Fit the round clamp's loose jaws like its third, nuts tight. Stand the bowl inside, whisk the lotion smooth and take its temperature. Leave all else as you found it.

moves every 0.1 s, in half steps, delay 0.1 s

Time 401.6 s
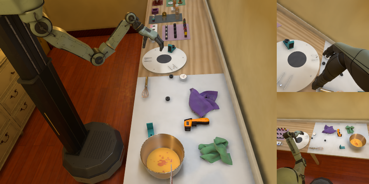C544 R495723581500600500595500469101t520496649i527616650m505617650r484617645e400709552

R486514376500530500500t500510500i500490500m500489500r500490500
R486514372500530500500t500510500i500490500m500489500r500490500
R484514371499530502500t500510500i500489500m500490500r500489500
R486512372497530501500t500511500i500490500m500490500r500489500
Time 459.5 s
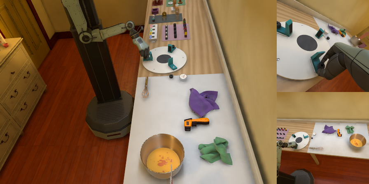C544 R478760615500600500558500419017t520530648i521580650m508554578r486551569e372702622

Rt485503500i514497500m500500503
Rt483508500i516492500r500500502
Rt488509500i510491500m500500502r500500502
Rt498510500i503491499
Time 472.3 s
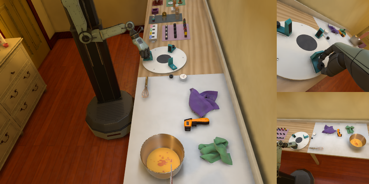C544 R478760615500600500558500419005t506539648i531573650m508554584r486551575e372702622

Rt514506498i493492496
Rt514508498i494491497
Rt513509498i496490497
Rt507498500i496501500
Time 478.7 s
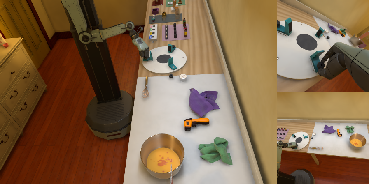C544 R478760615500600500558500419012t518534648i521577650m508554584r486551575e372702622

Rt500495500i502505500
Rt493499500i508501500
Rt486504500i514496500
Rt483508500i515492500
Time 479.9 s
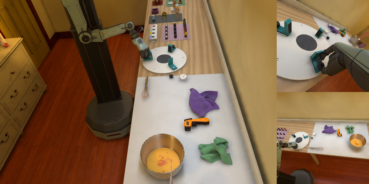C544 R478760615500600500558500419002t504542648i535571650m508554584r486551575e372702622

Rt513504498i492492496
Rt514505498i492492496
Rt514507498i493491496
Rt514509498i495490497
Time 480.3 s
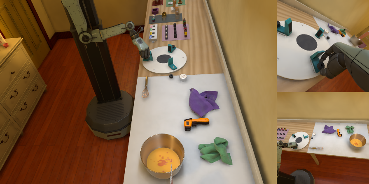C544 R478760615500600500558500419010t513535648i524576650m508554584r486551575e372702622

Ri497490497
Rt506497500i497502500
Rt504494500i499504500
Rt503494500i500505500
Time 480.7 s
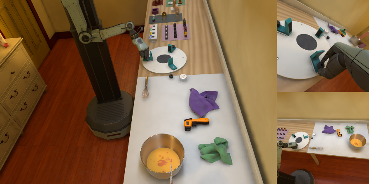C544 R478760615500600500558500419015t518531649i521578650m508554584r486551575e372702622

Rt496497500i505503500
Rt488502500i512499500
Rt483507500i516493500
Rt485509500i514491500
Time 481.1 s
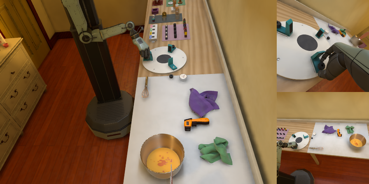C544 R478760615500600500558500419016t508531649i533578650m508554584r486551575e372702622

Rt494510499i506491499
Rt503511499i499490498
Rt509512499i494488497
Rt510507500i494490497
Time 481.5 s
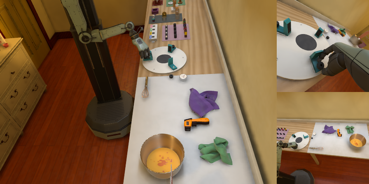C544 R478760615500600500557500418000t504543648i538570650m508554584r486551575e372702622

Rt509504500
Rt510504500i495492497
R502500505t511503500i493492497
Rt512503499i492493496
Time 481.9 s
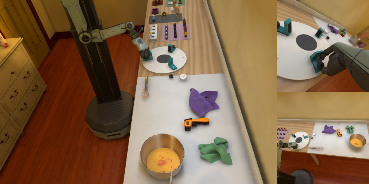C544 R478760615500600500558500419002t505542648i534572650m508554584r486551575e372702622

Rt514504498i492492496
Rt515505498i493492496
Rt515507498i494491497
Rt514509498i496490497
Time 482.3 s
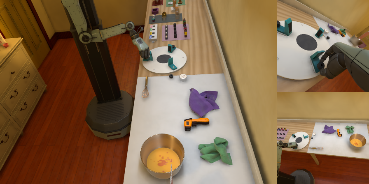C544 R478760615500600500558500419010t512535648i524576650m508554584r486551575e372702622

Rt507498500i496501500
Rt505495500i499503500
Rt503494500i499505500
Rt499496500i503503500
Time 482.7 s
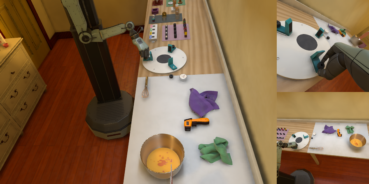C544 R478760616500600500558500419017t519530648i521579650m508554584r486551575e372702622

Rt491500500i509500500
Rt484505500i515495500
Rt483509500i515492500
Rt490509500i509491499
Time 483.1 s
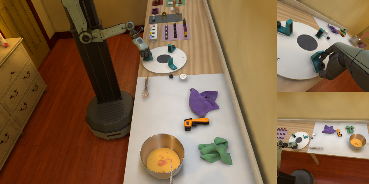C544 R478760615500600500558500419010t502535649i537575650m508554584r486551575e372702622

Rt500510500i502491499
Rt508511500i496489498
Rt510511499i494488497
Rt509505500i495491497
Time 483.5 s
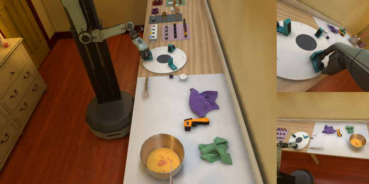C544 R478760615500600500558500418000t504543648i537570650m508554584r486551575e372702622

Ri494492497
Rt511503499
Rt512503499i493492497
Rt513504498i492492496
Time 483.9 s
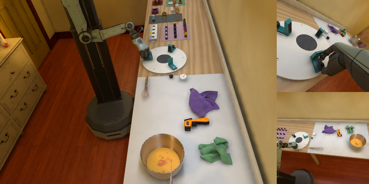C544 R478760615500600500558500419004t506540648i533572651m508554584r486551575e372702622

Rt514505498i492492496
Rt514507498i493491496
Rt514508498i495490497
hold
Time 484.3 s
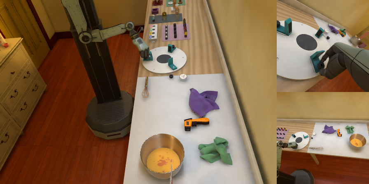C544 R478760615500600500558500419011t513535648i522576650m508554584r486551575e372702622

Rt506497500i498502500
Rt504495500i500505500
Rt502495500i501505500
Rt495498500i507502500
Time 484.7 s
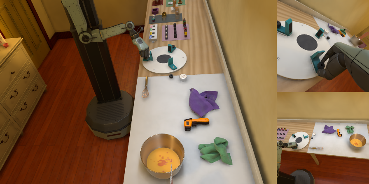C544 R478760616500600500558500419018t519530649i521580650m508554584r486551575e372702622

Rt487502500i513497500
Rt483507500i516492500
Rt487510500i512491499
Rt495510500i504491499
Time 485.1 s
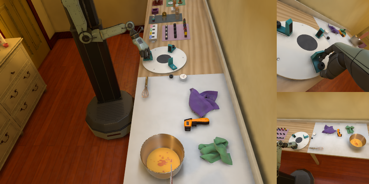C544 R477760615500600500558500418008t501536649i538573650m508554584r486551575e372702622

R505500504t504511499i498490498
Rt509511499i494488497
Rt510506500i495490497
Ri495492497
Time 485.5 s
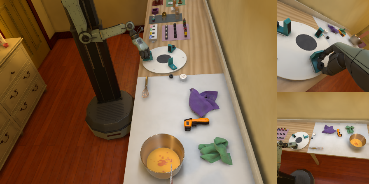C544 R478760615500600500558500418000t504543648i537570650m508554584r486551575e372702622

Rt510503500i494492497
Rt511503499i493493497
Rt513503498i493492496
Rt514504498i493492496
